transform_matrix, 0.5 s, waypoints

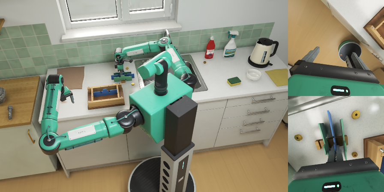R 696 -140 57, 0 -1 -100, -84 55 0, 3. L 465 444 256, 0 0 -100, 0 -100 0, 110. Base. Camera -728 727 1408, 57 -44 -70, -63 -78 -2
right matrix: -0.547 -0.837 -0.004 0.696 -0.837 0.547 -0.008 -0.140 0.009 -0.001 -1.000 0.057; gripper: 0.003
left matrix: 1.000 0.005 -0.001 0.465 0.005 -1.000 -0.001 0.444 -0.001 0.001 -1.000 0.256; gripper: 0.110
base: 0.000 0.000 0.000

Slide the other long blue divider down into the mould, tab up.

right matrix: -0.548 -0.837 -0.001 0.694 -0.837 0.548 -0.007 -0.134 0.006 -0.003 -1.000 0.142; gripper: 0.000
left matrix: 1.000 0.005 -0.001 0.465 0.005 -1.000 0.000 0.444 -0.001 0.000 -1.000 0.256
